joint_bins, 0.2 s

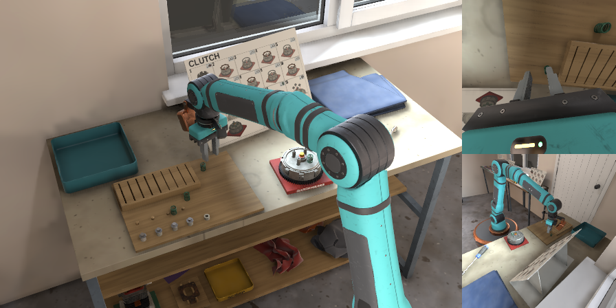R joints 6 15 95 0 71 -6, 786 -82 76, -1 0 -100, 0 100 0, 30. Camera -161 671 1103, 57 -50 -65, -68 -74 -2

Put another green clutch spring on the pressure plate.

125 131 126 128 127 131 69
